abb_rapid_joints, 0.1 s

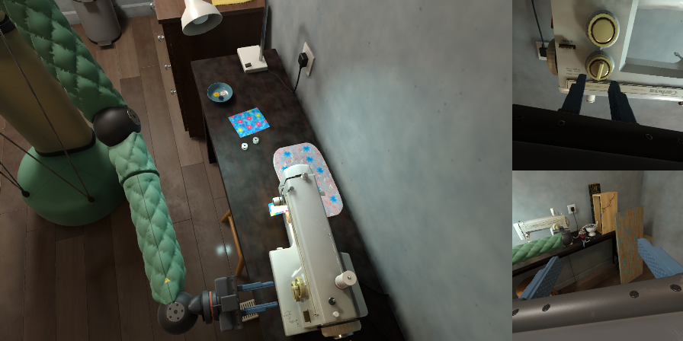R joints 23 4 -8 106 65 -60 131, 844 -30 368, 54 84 -7, 84 -53 13, 110. L joints 41 22 -12 48 -66 -78 84, 954 715 180, 10 100 0, -99 10 14, 33. Torso joints 805. Camera 1024 606 965, -44 19 -88, 28 96 7
T_ROB_R: MoveAbsJ [22.6,4.4,-7.6,106.5,65.4,-59.9,130.9], vmax, fine, tool0;
T_ROB_R: g_MoveTo 110.0;
T_ROB_L: MoveAbsJ [41.5,22.0,-12.2,47.7,-66.1,-78.3,84.3], vmax, fine, tool0;
T_ROB_L: g_MoveTo 33.2;
Set_torso [805.0];

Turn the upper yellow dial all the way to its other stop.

T_ROB_L: MoveAbsJ [41.8,22.3,-12.1,46.9,-66.0,-77.8,84.7], vmax, fine, tool0;
